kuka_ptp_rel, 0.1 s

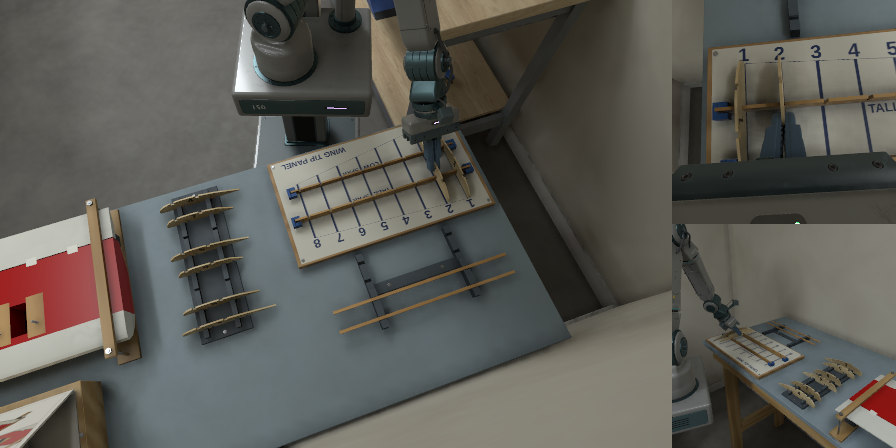R joints -72 22 -16 132 -97 15 -47, 368 352 44, 53 19 -83, 34 -94 0, 2. Torso joints 487. Base. Camera 838 153 853, -37 -2 -93, -2 100 -1

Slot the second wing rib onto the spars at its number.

PTP_REL {A1 0.21, A2 0.24, A3 0.25, A4 0.11, A5 -1.30, A6 0.12, A7 1.39}
GRIP(0.3)
